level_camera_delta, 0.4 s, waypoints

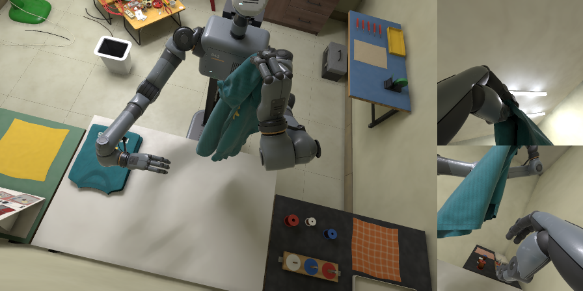R -109 996 314, 81 59 -4, 56 -79 -25, 53, tips 17 13 124, 27 81 124, 6 84 124, -16 84 121. L 162 419 391, -30 3 95, 0 100 -4, 0, tips 10 -42 123, 23 -47 124, 6 -55 127, -13 -47 121. Base. Camera 1324, 12 92 38, 99 -13 0

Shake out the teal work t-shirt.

R520511498527495486504t500497500i500502501m500499500r500500500 L500500500t513460476i498522487m500517491r500500500 B500500500
